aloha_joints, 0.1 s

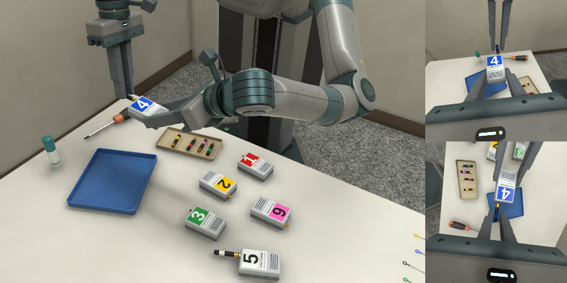R joints 88 1 -73 70 -103 95 144, 697 106 213, 14 13 -98, 96 20 17, 18. L joints 50 39 -25 85 101 -83 128, 694 210 192, 15 -84 -51, -98 -17 0, 49. Torso joints 675. Camera 1135 745 702, -58 -49 -65, -65 76 0
[0.864, 0.674, -0.437, 1.478, 1.760, -1.455, 2.231, 0.38, 1.538, 0.025, -1.276, 1.225, -1.789, 1.653, 2.518, 0.14, 0.675]

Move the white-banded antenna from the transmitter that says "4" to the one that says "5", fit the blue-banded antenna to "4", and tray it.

[0.864, 0.674, -0.437, 1.479, 1.761, -1.455, 2.232, 0.31, 1.516, 0.053, -1.250, 1.255, -1.781, 1.619, 2.517, 0.14, 0.675]
